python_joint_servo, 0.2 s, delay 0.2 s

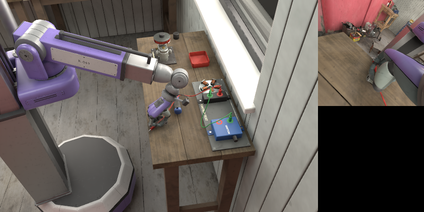R joints 31 76 87 -24 -105 152, 411 -328 0, 0 -14 -99, -100 1 0, 0, tips 18 42 103, 20 50 100, 6 33 72, -8 29 65, -17 31 58. Torso joints 630. Camera 175 -1084 950, 21 66 -72, 93 -36 -6
arm.servo_j([0.547, 1.335, 0.087, -0.426, -1.836, 2.650])
arm.gripper.move(0.000)
arm.move_thumb(0.018, 0.042, 0.103)
arm.move_index(0.020, 0.050, 0.100)
arm.move_middle(0.006, 0.033, 0.072)
arm.move_ring(-0.008, 0.029, 0.065)
arm.move_little(-0.017, 0.031, 0.058)
torso.move(0.630)

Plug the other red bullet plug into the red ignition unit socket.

arm.servo_j([0.570, 1.360, 0.076, -0.376, -1.899, 2.740])
arm.gripper.move(0.009)
arm.move_thumb(0.017, 0.027, 0.105)
arm.move_index(0.018, 0.068, 0.105)
arm.move_middle(0.007, 0.036, 0.085)
arm.move_ring(-0.009, 0.031, 0.077)
arm.move_little(-0.017, 0.032, 0.066)
